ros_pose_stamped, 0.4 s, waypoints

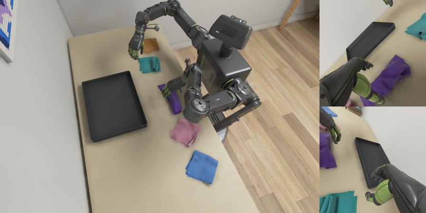R 430 -291 948, -1 1 -100, 71 71 0, 41, tips 15 19 124, 21 75 125, 4 75 125, -12 76 122, -28 78 109. L 305 -11 863, 0 -1 -100, -98 20 0, 95, tips 15 9 124, 21 -101 126, 4 -103 125, -13 -104 122, -28 -102 103. Base. Camera 619 626 1835, -18 -49 -85, -94 33 0
right_pose: {position: {x: 0.4299, y: -0.2914, z: 0.9485}, orientation: {x: -0.384, y: -0.923, z: -0.003, w: 0.004}}
right_gripper: {position: 0.0412}
right_thumb: {thumb_x: 0.0152, thumb_y: 0.0189, thumb_z: 0.1240}
right_index: {index_x: 0.0213, index_y: 0.0750, index_z: 0.1253}
right_middle: {middle_x: 0.0041, middle_y: 0.0752, middle_z: 0.1251}
right_ring: {ring_x: -0.0124, ring_y: 0.0757, ring_z: 0.1216}
right_little: {little_x: -0.0276, little_y: 0.0776, little_z: 0.1094}
left_pose: {position: {x: 0.3046, y: -0.0107, z: 0.8627}, orientation: {x: 0.632, y: -0.775, z: 0.005, w: 0.003}}
left_gripper: {position: 0.0955}
left_thumb: {thumb_x: 0.0149, thumb_y: 0.0087, thumb_z: 0.1239}
left_index: {index_x: 0.0211, index_y: -0.1008, index_z: 0.1258}
left_middle: {middle_x: 0.0035, middle_y: -0.1028, middle_z: 0.1253}
left_ring: {ring_x: -0.0129, ring_y: -0.1038, ring_z: 0.1216}
left_little: {little_x: -0.0282, little_y: -0.1024, little_z: 0.1034}
base: {forward: 0.0000, left: 0.0000, turn_left: 0.000}

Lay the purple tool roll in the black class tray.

right_pose: {position: {x: 0.4300, y: -0.2916, z: 0.9488}, orientation: {x: -0.384, y: -0.923, z: -0.003, w: 0.004}}
right_gripper: {position: 0.0415}
right_thumb: {thumb_x: 0.0153, thumb_y: 0.0187, thumb_z: 0.1240}
right_index: {index_x: 0.0212, index_y: 0.0746, index_z: 0.1253}
right_middle: {middle_x: 0.0041, middle_y: 0.0753, middle_z: 0.1251}
right_ring: {ring_x: -0.0123, ring_y: 0.0755, ring_z: 0.1216}
right_little: {little_x: -0.0276, little_y: 0.0775, little_z: 0.1094}
left_pose: {position: {x: 0.3041, y: -0.0175, z: 0.8547}, orientation: {x: 0.704, y: -0.710, z: 0.002, w: 0.004}}
left_gripper: {position: 0.0960}
left_thumb: {thumb_x: 0.0148, thumb_y: 0.0103, thumb_z: 0.1234}
left_index: {index_x: 0.0212, index_y: -0.1038, index_z: 0.1245}
left_middle: {middle_x: 0.0035, middle_y: -0.1046, middle_z: 0.1256}
left_ring: {ring_x: -0.0129, ring_y: -0.1039, ring_z: 0.1216}
left_little: {little_x: -0.0281, little_y: -0.1023, little_z: 0.1035}
